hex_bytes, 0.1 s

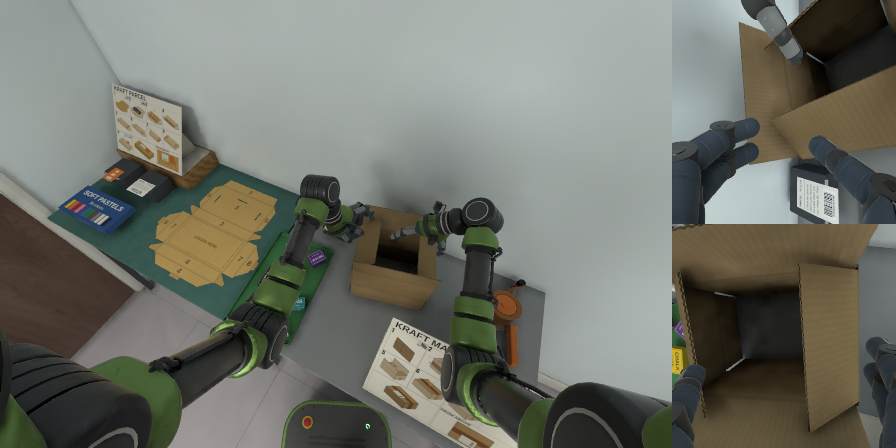R 245 746 471, -13 97 20, 96 17 -21, 126, tips 0 -75 145, 12 74 146, -12 74 147. L 84 713 519, 67 65 37, -37 72 -58, 40, tips 0 29 146, 12 -28 147, -12 -28 147. Base. Camera 1032, 0 81 59, 100 0 0

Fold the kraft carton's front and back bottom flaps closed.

8107D87F27CA8028000008008008008008008008008008008188087ED7DE896A4AADC800800800800800800800800800800800800
